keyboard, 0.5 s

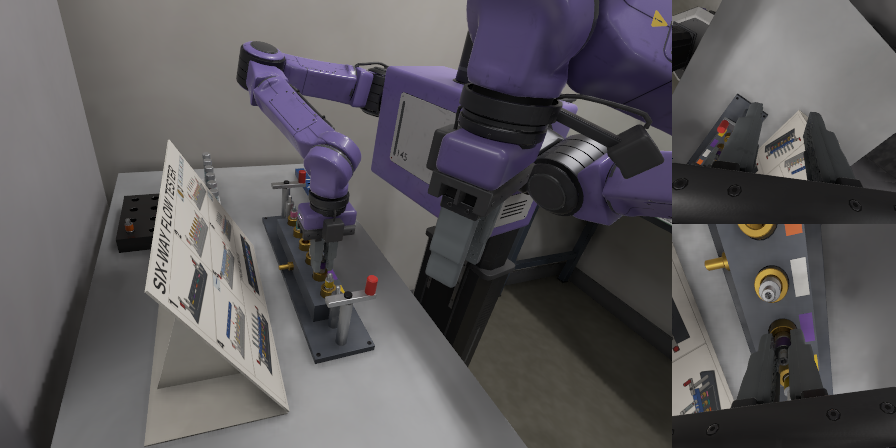R 17 446 577, 0 100 0, 94 0 34, 15. L 134 204 288, 0 100 0, -66 0 -75, 41. Base. Camera 534, 5 53 85, 100 -10 0

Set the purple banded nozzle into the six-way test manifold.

R> f1 z13
